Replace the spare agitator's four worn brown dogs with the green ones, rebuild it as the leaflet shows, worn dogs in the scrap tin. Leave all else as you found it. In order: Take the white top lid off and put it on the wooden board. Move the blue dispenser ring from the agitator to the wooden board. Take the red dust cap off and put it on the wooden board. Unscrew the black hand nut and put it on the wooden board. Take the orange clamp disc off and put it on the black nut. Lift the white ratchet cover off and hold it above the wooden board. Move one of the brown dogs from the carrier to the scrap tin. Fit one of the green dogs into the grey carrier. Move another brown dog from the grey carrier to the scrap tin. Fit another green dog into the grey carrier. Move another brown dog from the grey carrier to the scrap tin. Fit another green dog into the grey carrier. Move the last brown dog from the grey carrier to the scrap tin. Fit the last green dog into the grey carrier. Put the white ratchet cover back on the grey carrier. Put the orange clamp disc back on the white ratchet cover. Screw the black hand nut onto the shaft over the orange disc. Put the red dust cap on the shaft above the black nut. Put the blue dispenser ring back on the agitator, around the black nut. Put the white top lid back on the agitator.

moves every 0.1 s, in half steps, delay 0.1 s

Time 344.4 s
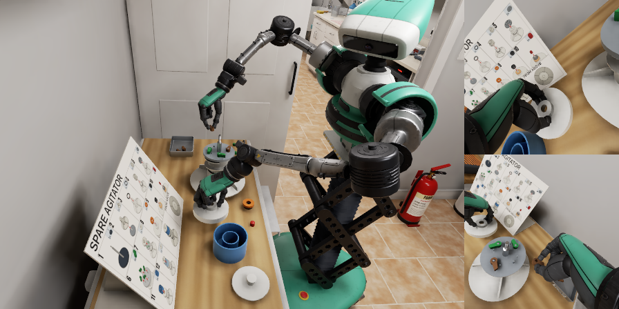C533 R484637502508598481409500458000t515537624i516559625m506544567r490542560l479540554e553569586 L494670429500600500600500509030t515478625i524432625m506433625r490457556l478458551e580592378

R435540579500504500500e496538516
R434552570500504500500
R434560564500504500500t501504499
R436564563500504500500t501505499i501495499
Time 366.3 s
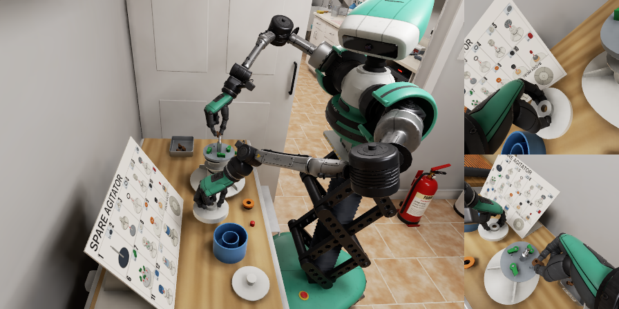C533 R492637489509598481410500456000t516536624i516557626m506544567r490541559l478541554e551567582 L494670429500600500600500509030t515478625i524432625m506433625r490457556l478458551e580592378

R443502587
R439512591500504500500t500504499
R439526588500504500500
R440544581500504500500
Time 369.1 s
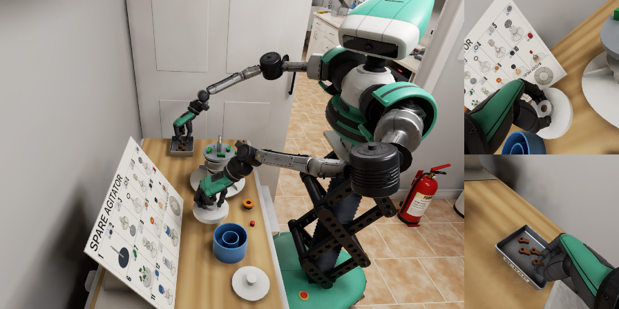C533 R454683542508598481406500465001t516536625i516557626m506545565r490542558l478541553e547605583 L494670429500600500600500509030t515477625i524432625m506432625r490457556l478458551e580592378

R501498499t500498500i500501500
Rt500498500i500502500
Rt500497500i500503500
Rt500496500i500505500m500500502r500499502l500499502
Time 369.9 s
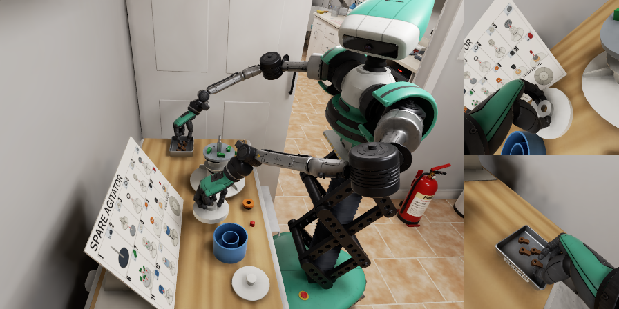C533 R454683542508598481406500465009t516530625i515563626m506544570r490541562l478540556e547604583 L494670429500600500600500509030t515477625i524432625m506432625r490457556l478458551e580592378

R500498500m500500502
R500496500m500500502r500500502l500500502
R500494500m500500502
R500482500l500500501
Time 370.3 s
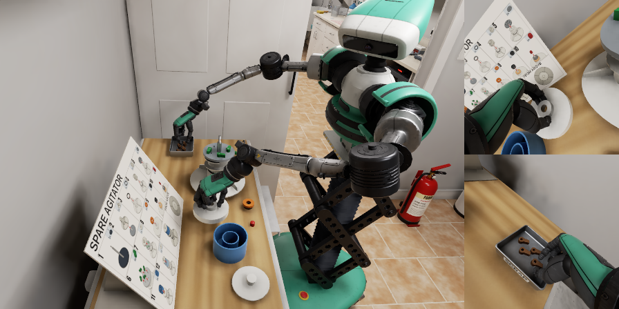C533 R454683542508598481406500465009t515530625i515563626m506544572r490541565l479539559e547604583 L494670429500600500600500509030t515477625i524432625m506432625r490457556l478458551e580592378

R500460500r500499501
R508440500500498500500m500499501
R523434496500492500500
R545450493500482500500e523466540
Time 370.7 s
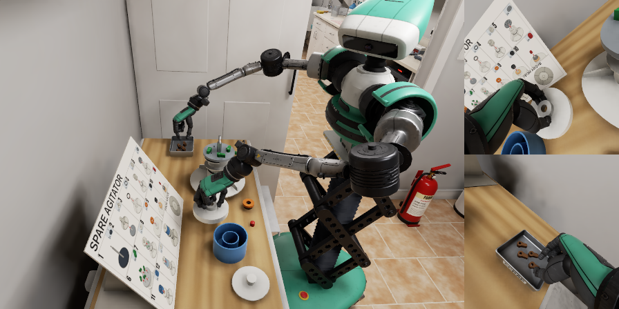C533 R455675542508598481407500464008t515530625i515563626m506544574r490540566l479539560e549598587 L494670429500600500600500509030t515477625i524432625m506432625r490457556l478458551e580592378

R570476486500470500500e533478547
R589498484499462499500e538492550
R596504483499458499500
R596502483499456499500 Lt503482496
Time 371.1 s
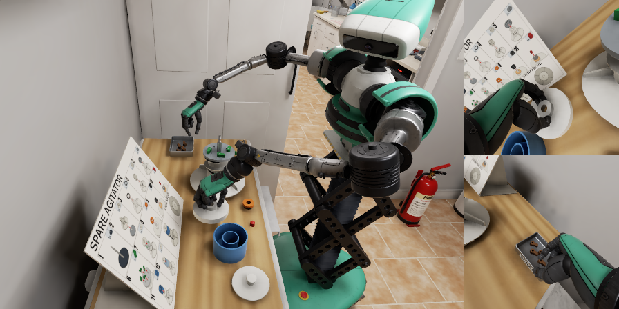C533 R469670539511598483416500445008t515530625i515563626m507543574r490540566l479539560e556596597 L494670429500600500600500509030t515477625i524432625m506432625r490457556l478458551e580592378

R597502481499456499500
R597504481499456499500
R597504481500456497500e528502526
R597504481500456497500e528498523
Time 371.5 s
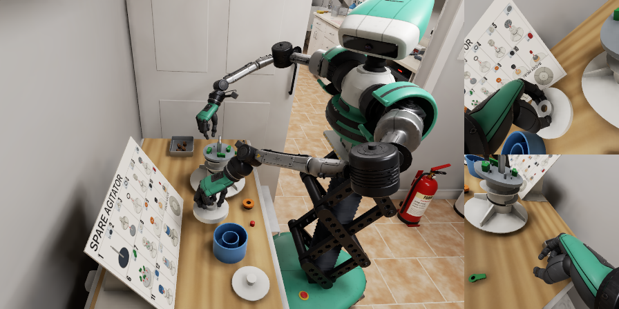C533 R489671536515598487436500423008t515530625i515563626m507543574r490540566l479539560e563597604 L494670429500600500600500509030t516478625i524432625m506433625r490457556l478458551e580592378

R597506481499458499500e525500520
R591508481499458499500
R586516484499456499500 Lt501482496
R565524486499456499500
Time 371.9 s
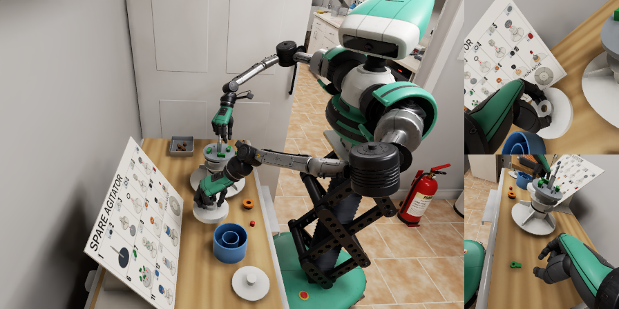C533 R509673532519598493465500406008t515530625i515563626m507543574r490540566l479539560e567597608 L494670429500600500600500509030t516478625i524432625m506433625r490457556l478458551e580592378

R535538492500458500500
R514538494501466499500
R503522497
R500506500
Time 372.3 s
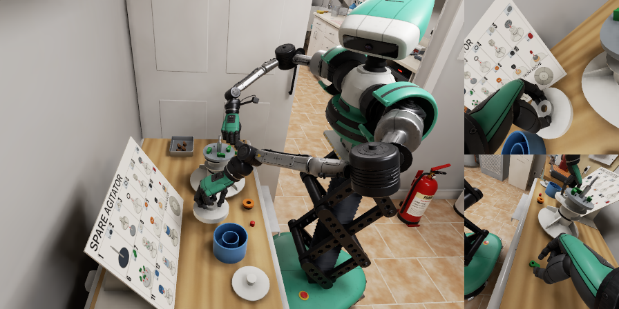C533 R514679531521598497486500401008t515530625i515563626m507543574r490540566l479539560e564601605 L494670429500600500600500509030t515478625i524432625m506433625r490457556l478458551e580592378

hold
hold
R500510497500510500500
R498524493500520500500
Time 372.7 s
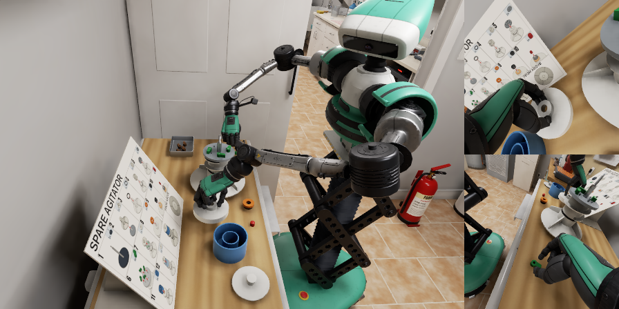C533 R514679531521598497486500401008t515530625i515563626m507543574r490540566l479539560e564601605 L494670429500600500600500509030t515478625i524432625m506433625r490457556l478458551e580592378

R500530494500518500500
R501524499
R503514500
hold
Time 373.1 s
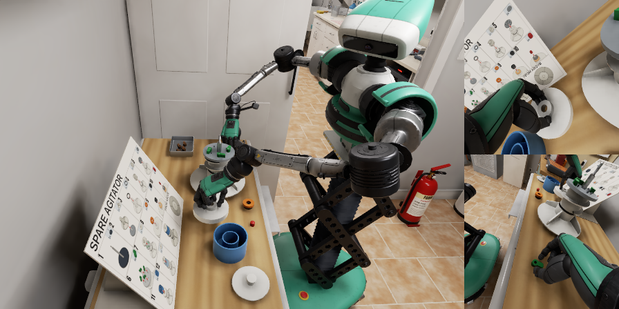C533 R514684530521598495476500403008t515530625i515563626m507543574r490540566l479539560e565603605 L494670429500600500600500509030t515478625i524432625m506433625r490457556l478458551e580592378

hold
hold
Rt500507500i500494500
hold
Rt500507500i501493500
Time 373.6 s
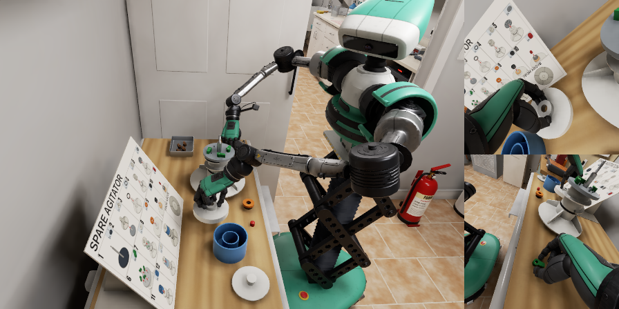C533 R514685530520598495477500403004t515533625i515561626m507543574r490540566l479539560e565603605 L494670429500600500600500509030t515478625i524432625m506433625r490457556l478458551e580592378

Rt500507499i501493499
R500496500t501505498i501495498 Lt500483496
R500492500t501508497i501492497m500500497r500500497l500500498
R500482500l501500497
